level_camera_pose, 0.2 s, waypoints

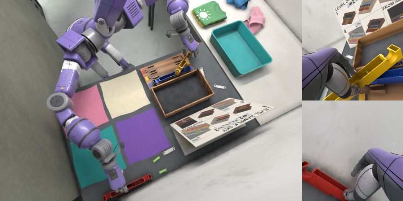R -95 850 -140, 18 90 -40, 37 -44 -82, 21, tips 15 21 124, 15 72 126, 6 43 74, -10 40 66. L 252 814 557, 10 99 -9, -75 13 64, 19, tips 15 -30 124, 20 -65 125, 3 -63 125, -13 -62 122. Base. Camera 933, 4 95 32, 100 -4 0
R476712215518590460537456418021t500500500i500500500m500500500r500500500 L563703389510599491425513564019t500500500i500500500m500500500r500500500 B500500500

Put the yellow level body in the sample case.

R476713215518590460537456418022i501500500m500500499r500500499 L555704386508599490436513576004t499479493i500512496m501508497r500502499 B500500501
